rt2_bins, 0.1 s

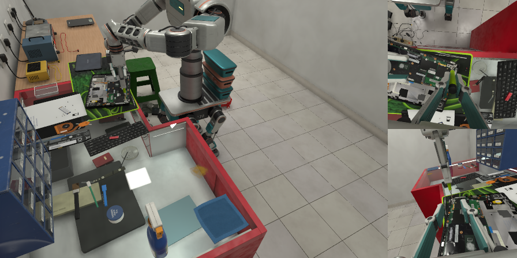R 521 111 898, 10 95 -30, 99 -10 3, 42. L 531 246 925, 1 0 -100, 13 99 0, 13. Camera 670 1339 1595, -33 -65 -68, -90 43 3

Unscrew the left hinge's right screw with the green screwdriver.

0 128 128 128 128 128 128 181 128 128 129 128 127 86 254
